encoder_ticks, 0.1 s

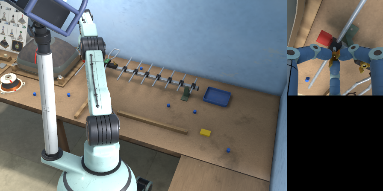R joints -37 50 41 -7 79 127, 529 400 829, 0 1 -100, 1 -100 -1, 9, tips 0 -14 132, 11 6 132, -10 5 132. Torso joints 110. Base. Camera -751 -471 1915, 68 28 -68, 38 -92 0
1624,2615,2519,1967,2943,3498,9,0,-14,132,11,6,132,-10,5,132,110,0,0,2048

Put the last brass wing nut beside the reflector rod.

1625,2617,2527,1967,2935,3499,0,0,-9,129,8,2,130,-8,3,131,110,0,0,2048
